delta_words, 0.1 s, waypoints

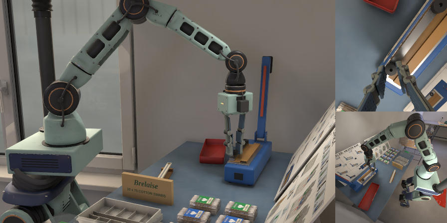R 211 360 1129, 1 100 0, 90 -1 43, 24. Base. Camera 463, 0 20 98, 100 1 0

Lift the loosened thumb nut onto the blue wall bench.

R away 1 ccw 51 close 11 B500500500
